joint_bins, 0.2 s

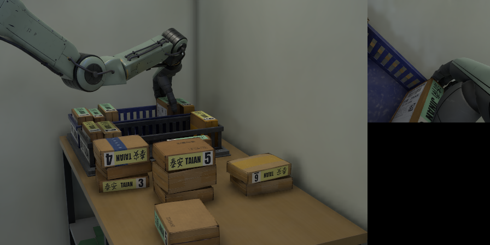R joints -15 45 60 31 -82 -68, 743 295 108, 17 -1 -99, 13 99 1, 115, tips 20 -14 146, 27 131 145, 5 129 149, -16 126 145. Torso joints 587. Base. Camera -22 -1221 521, 46 84 -27, 88 -48 -1

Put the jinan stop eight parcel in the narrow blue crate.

129 132 120 129 131 125 242 128 128 128 128 128 128 128 128 128 128 128 128 128 128 128 128
